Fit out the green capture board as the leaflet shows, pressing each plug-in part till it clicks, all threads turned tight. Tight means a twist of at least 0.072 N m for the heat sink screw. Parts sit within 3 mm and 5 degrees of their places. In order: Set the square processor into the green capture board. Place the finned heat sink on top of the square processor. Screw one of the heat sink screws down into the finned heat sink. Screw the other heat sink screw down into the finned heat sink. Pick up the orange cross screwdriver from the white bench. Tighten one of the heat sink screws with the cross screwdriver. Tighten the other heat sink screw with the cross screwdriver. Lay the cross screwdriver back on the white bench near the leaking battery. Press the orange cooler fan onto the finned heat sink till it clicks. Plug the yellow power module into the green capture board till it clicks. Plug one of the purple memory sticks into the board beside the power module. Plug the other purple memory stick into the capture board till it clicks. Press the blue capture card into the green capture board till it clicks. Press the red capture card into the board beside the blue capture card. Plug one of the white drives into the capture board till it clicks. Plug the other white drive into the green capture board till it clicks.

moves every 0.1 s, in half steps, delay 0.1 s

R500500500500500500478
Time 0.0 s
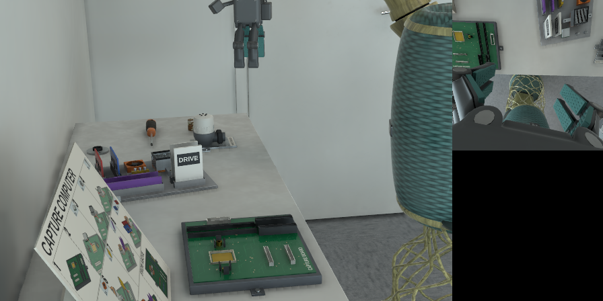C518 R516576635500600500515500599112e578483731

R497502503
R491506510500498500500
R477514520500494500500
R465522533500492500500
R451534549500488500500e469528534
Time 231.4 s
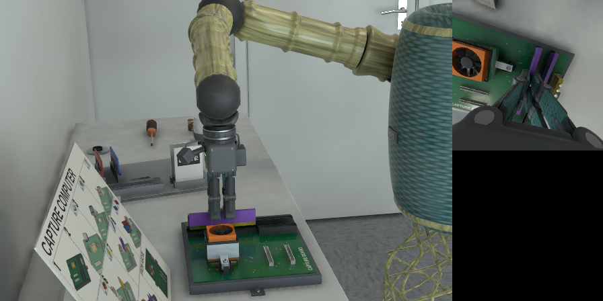C518 R499637573500600499488501599006e500556691

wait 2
R498502501
R498506501502500499500
R498508501
R500508500
R502508499
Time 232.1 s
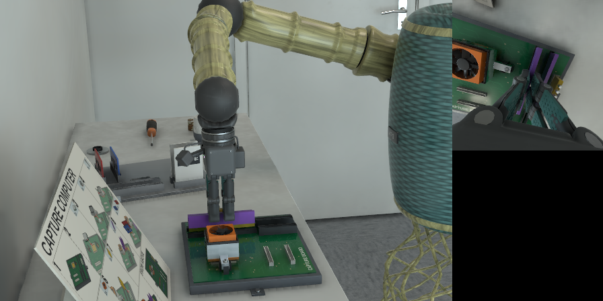C518 R498638573500600500488500599006e499557691

R502508499
R500510500
R501510502
R501514502
R500522500
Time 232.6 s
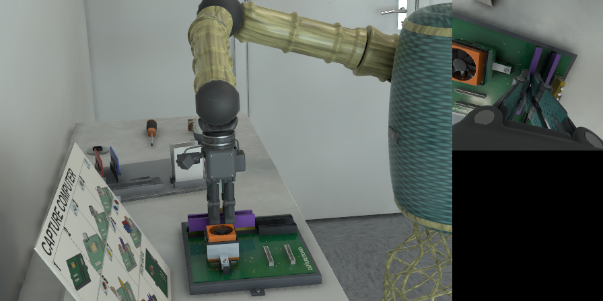C518 R498640573500600499488501599006e499557691

R500526500e496516495
R500528500e495518498
R501528502500500500500e496516499
R501530502
R500532500
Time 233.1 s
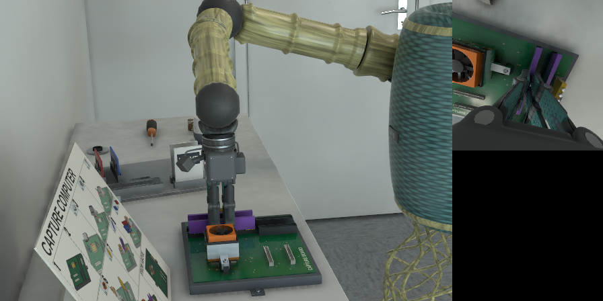C518 R498641573500600499488501599006e499558691

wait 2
R500520500
R501510502
R500502500
R500498500
R500496500
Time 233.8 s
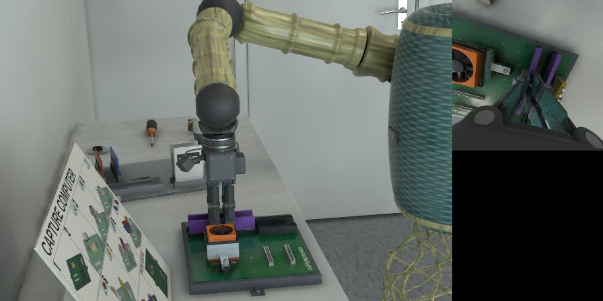C518 R498641573500600499488501599006e499558691

hold
hold
R500498500
R500500500500500500510
R500500500500500500508
hold
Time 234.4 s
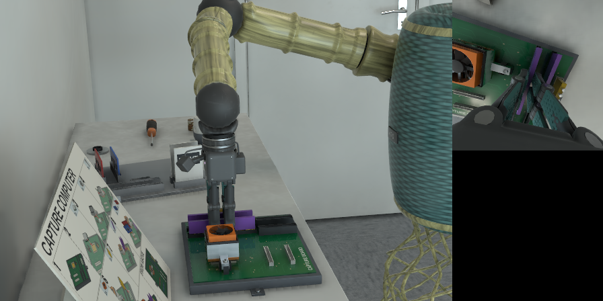C518 R498641573500600499488501599017e499557690

hold
hold
hold
R500488500e500500500
R499474503500498500500e501494504
R492458513500492500500e502486518
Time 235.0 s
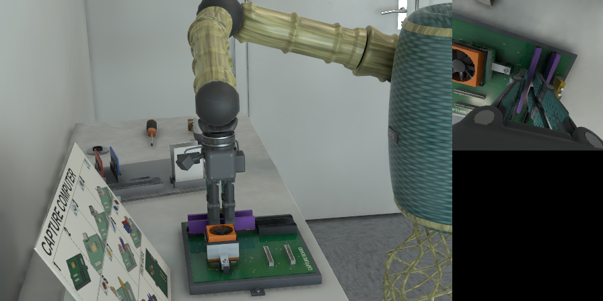C518 R498639573500600500488501599014e499557691

R481450530500486500500e503482533
R460454556500476500500e500488561
R445462580500466500506e498498581
R435470594500458500500e498508594
R430476598502452499500e500514593
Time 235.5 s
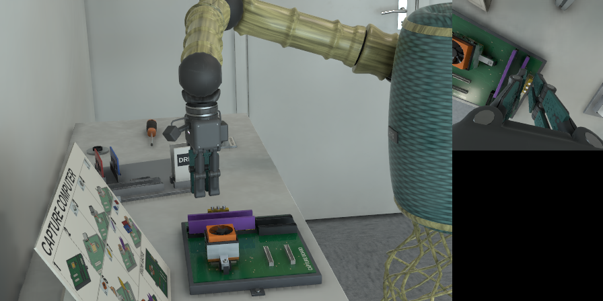C518 R489628588500600499466501594020e500554704

R428482599502450499500e504516590
R429488601502448499500e507516588
R431492600500444500500e509522586
R431492600500442500500e510522579
R429494601500442500500e513520576
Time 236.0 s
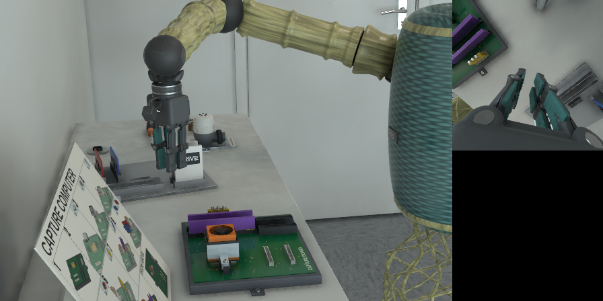C518 R470624616501600499425501566020e501559729

R429496601503442501500e514524571
R429498601503442501500e514524565
R429502601500442500500e517520562
R427502601500444500500e518520557
R431504600501446502500e515522550
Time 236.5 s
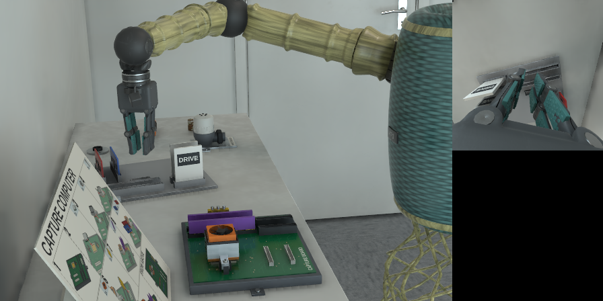C518 R450623644501600499402501517020e506565749

R433506595501452502500e516518545
R438510589501458502500e513518538
R445512578503466501500e510518528
R453514565503472501500e507516521
R464518548500480500500
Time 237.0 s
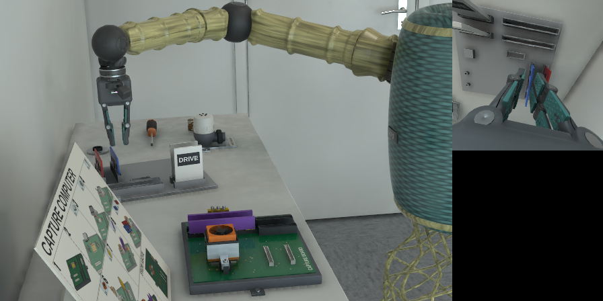C518 R435625667501600499402501480020e510571760

R474520536500486500500
R486518522501492502500
R494514508501496502500
R500508500
hold
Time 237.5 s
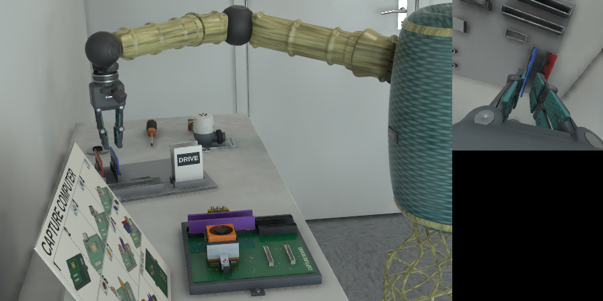C518 R428631676501600499405500468020e511574763

hold
hold
hold
hold
R501500497
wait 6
R502508499
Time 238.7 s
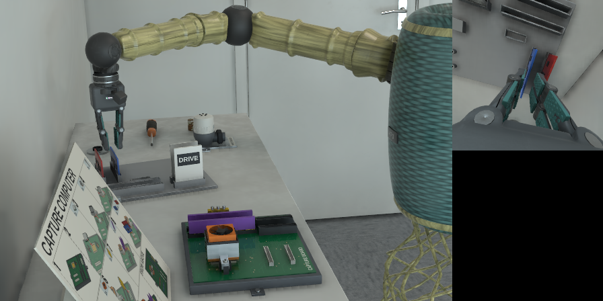C518 R429631675501600499405500468020e511574763

R504518499
R504528499e499518504
R502532499e499520504
R502528499e498514501
R499518498e497510499
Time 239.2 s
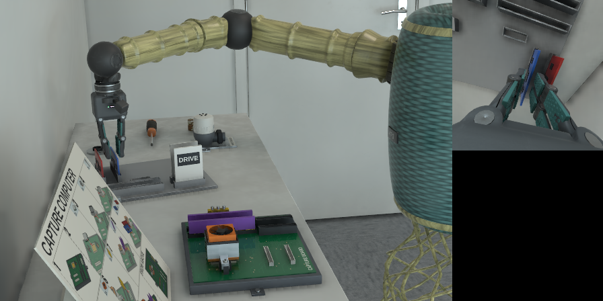C518 R429637676501600499405500468020e510577764

hold
R502502499
R502500499
R500500500500500500480
hold
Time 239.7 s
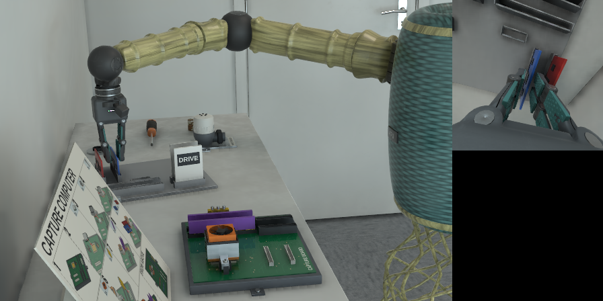C518 R429639675501600499405500468020e510578764

hold
hold
hold
hold
R499486498
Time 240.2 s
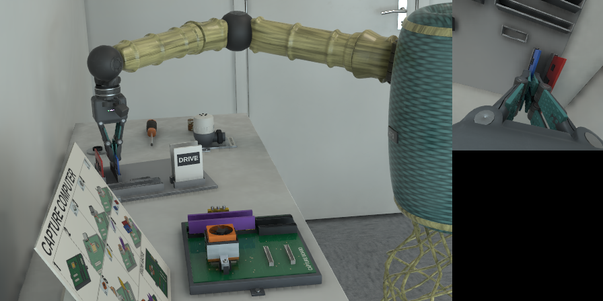C518 R429639675501600499405500468003e510578764

R501470497
R504448494
R512436485e503474497
R536442456500502500500e498478488
R557456427e495476480
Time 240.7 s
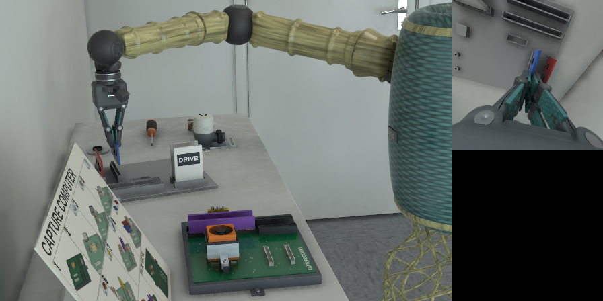C518 R431628673500600499405500468003e511573763

R570466410502502499500e489476468
R577476406500504500500e488478466
R579484405499506498500e487480462
R579486405e485484457
R579490403499504498500e483484451
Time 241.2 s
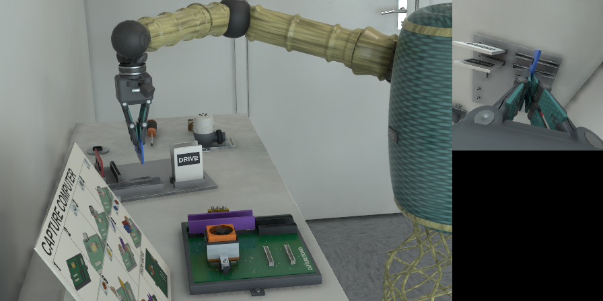C518 R451620648500600500404500472003e508567755

R581492402500506500500e484484446
R581492402500506500500e484482442
R579494403497504499500e483488438
R577496404497504499500e483486434
R579500405500506500500e485484427
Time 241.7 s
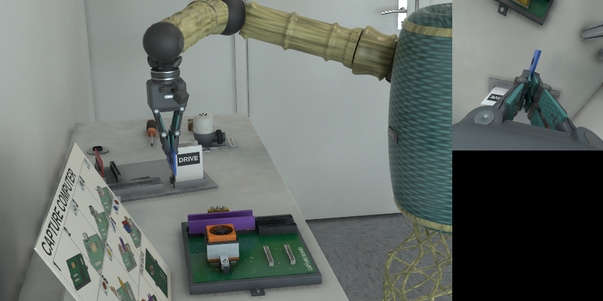C518 R470619624500600499403500476003e503562740

R579500405500506500500e488482422
R579500403499506498500e488488417
R579502403e490490415
R579504405500504500500e493490412
R579504405498506501500e498488408
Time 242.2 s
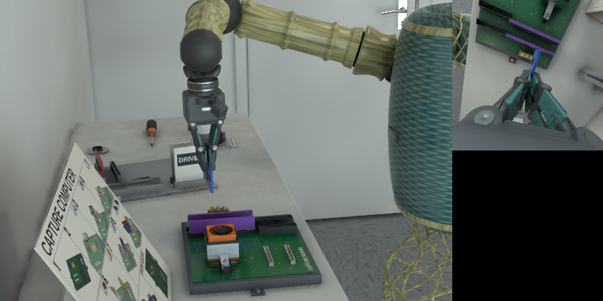C518 R491619598501600500402501481003e499558717

R579506405498506501500e502490406
R579508405e505494403
R577510406500504500500e508496400
R574514409e511498403
R570516414497504499500e514500411
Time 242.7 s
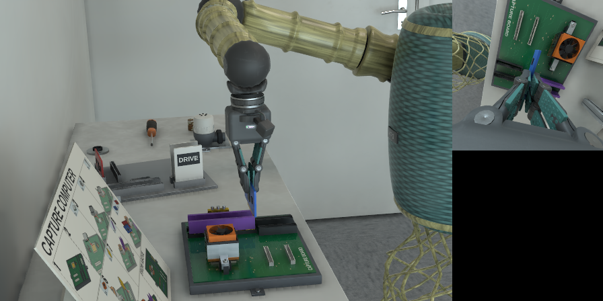C518 R515621569500600500401500486003e500556690

R562520428497504499500e513506421
R551522440e513508434
R537524453e510510450
R527526467498502501500e507512464
R515522482e502512480
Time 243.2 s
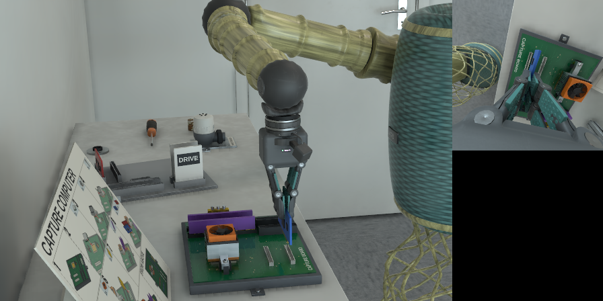C518 R528628551501600500401501488003e503557669

R506518494
R500508500
hold
hold
R500500500
hold
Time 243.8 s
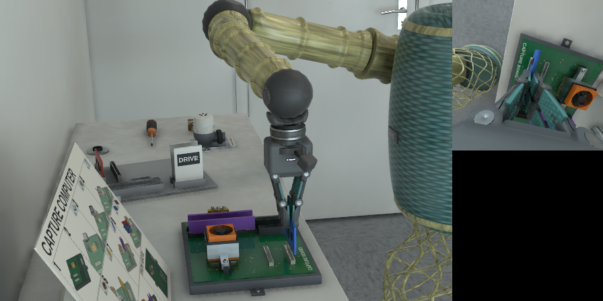C518 R530631550501600499401500489003e503559666

hold
hold
R501500502
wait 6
R499504498
R499508496
R501510496
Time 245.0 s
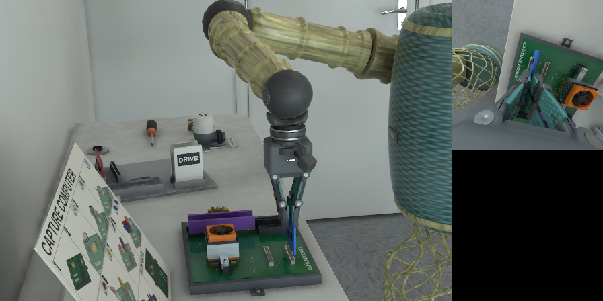C518 R530631550500600499401500489003e503559667

R502508499
R500508500
R500510500
R500510500
R500510500
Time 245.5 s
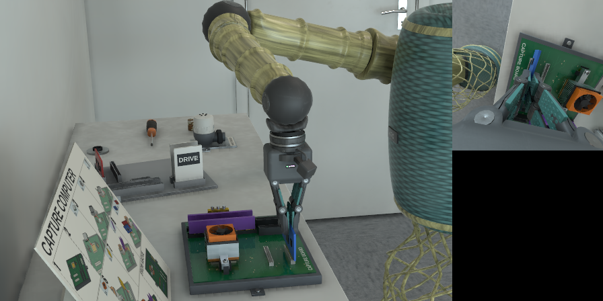C518 R530634550501600499401501489003e503560666

R500514500e499510496
R500520500e497516497
R500522500
R500522500
R500526500
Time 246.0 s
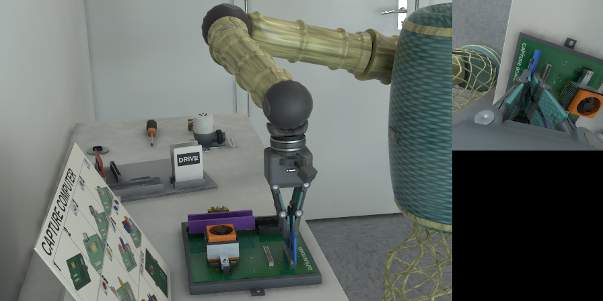C518 R530636550501600499401500489003e503562666

R498530501
hold
hold
R498520501
R500510500
R500504500
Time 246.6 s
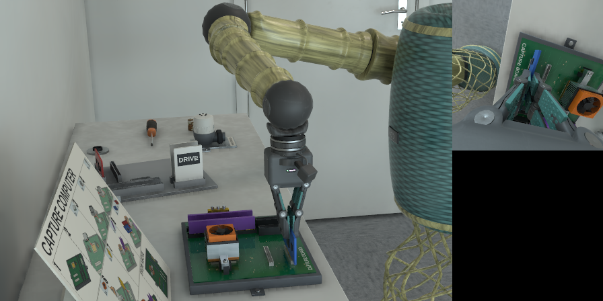C518 R530636550501600499401501489003e503561666

R500498500e499502498
hold
hold
hold
hold
R500500500502500499510
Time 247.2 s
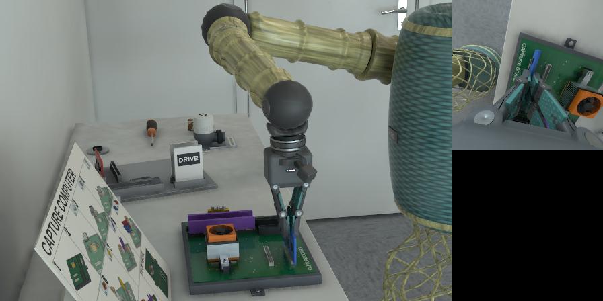C518 R530636550501600499401501489003e503562666

hold
R500502500
hold
hold
hold
R500486500
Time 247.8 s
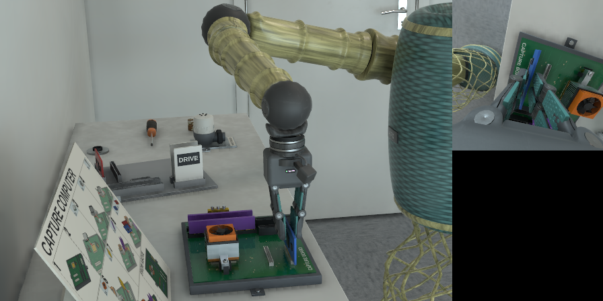C518 R530636550501600500401501489016e503562665

R497472503
R485460518e498482524
R466458537500498500500e492486545
R441466563500496500500e485490573
R423476584500496500504e481494593
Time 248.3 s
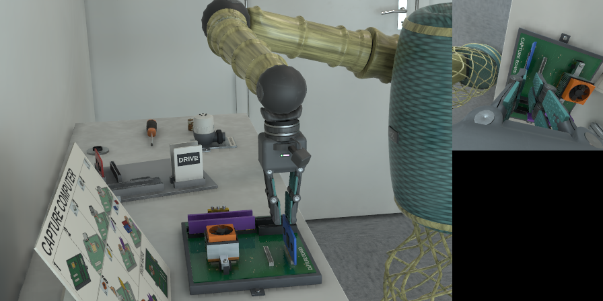C518 R526628554501600500401501488016e502558671

R414482593500496500500e481500604
R412488596500496500500e485506605
R412492596500496500500e489510603
R411492596502496499500e494510599
R411494596502496499500e498508594
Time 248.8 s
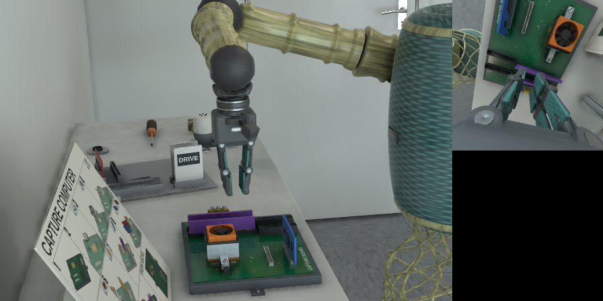C518 R506624576501600499401501484020e498559699

R412496596501494502500e502510590
R412496596501494502500e505512587
R411498596502494499500e507514582
R411500596502494499500e510512577
R412500596501494502500e512510570
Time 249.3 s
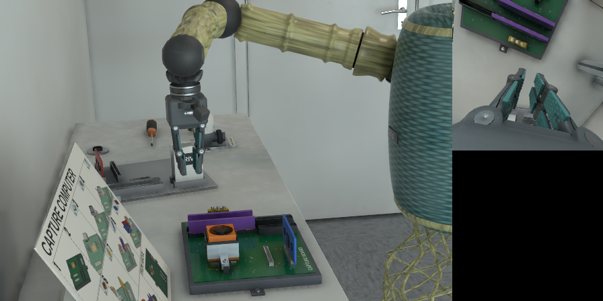C518 R479622606501600499402501479020e499562724

R412500596501496502500e513514568
R412500596501496502500e513516561
R410502595500494500500e513514555
R412504594500494500500e513514549
R412506596503496501500e514512546
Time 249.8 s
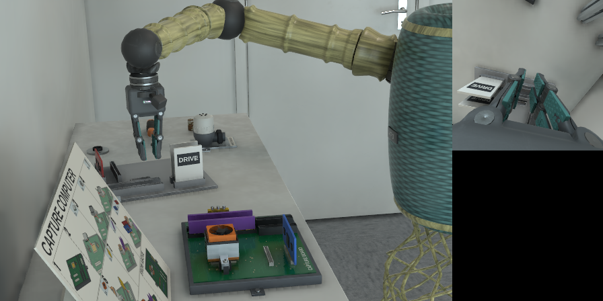C518 R455623633501600499403501474020e503566743

R412508596503496501500e511514538
R416508593501496502500e509516533
R420510587501496502500e507516525
R427512578501496502500e504514518
R438514566e502512512
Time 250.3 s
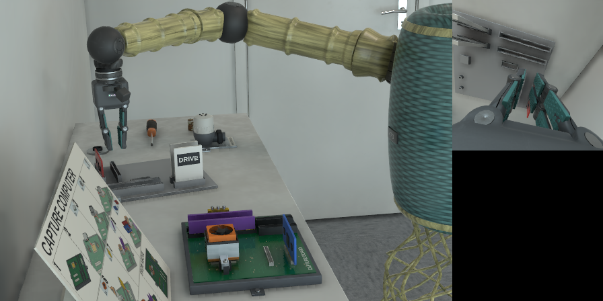C518 R434625656501600499405501470020e506571753

R452516550501498502500e500512506
R464516536e499510503
R479516520
R492516507
R498510501
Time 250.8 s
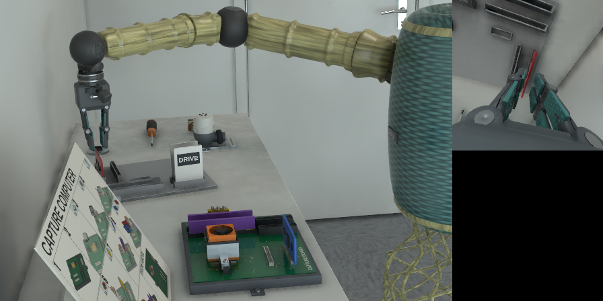C518 R420629672501600499405500468020e507574755

hold
hold
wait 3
R501498497
hold
hold
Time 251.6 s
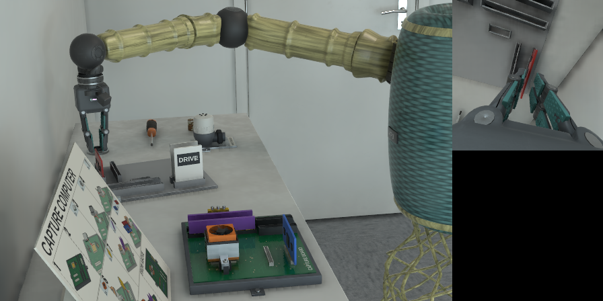C518 R420631672500600499405500468020e507574755

hold
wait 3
R503510501
R503520501
R501528502
R500532500
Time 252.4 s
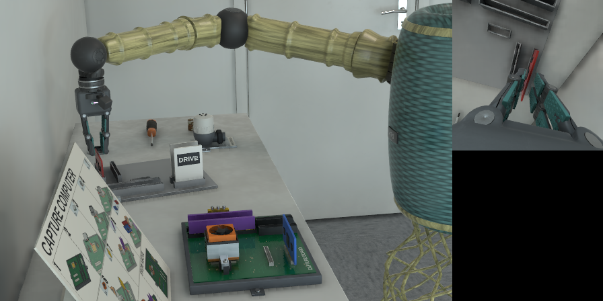C518 R420633672500600499405500468020e507575755

R501528497e499518503
R501518497
R502508499
hold
hold
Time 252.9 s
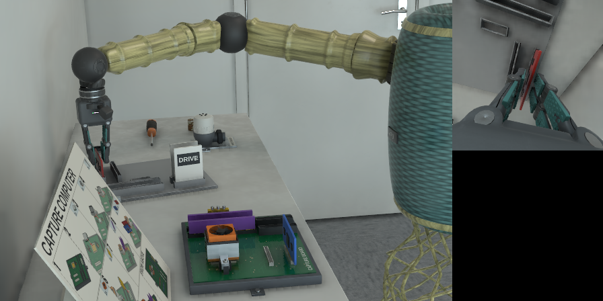C518 R420639672500600499405500468020e506578756

R499500498500500500480
hold
hold
hold
hold
